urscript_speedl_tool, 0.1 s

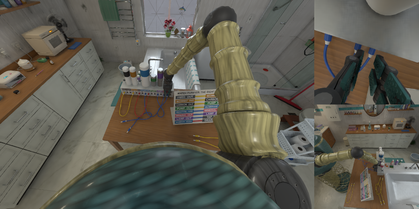R 94 775 730, 0 100 -3, 100 -1 -6, 23. Base. Head -18 52. Camera 1661, 0 79 61, 100 0 0

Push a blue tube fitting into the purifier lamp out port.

speedl(in_tool([-0.136, -0.196, -0.021, -0.02, 0.09, -1.02]), a=5)
rq_move(197)
set_base([0.000, 0.000, 0.00])
set_head([0.00, 0.00])
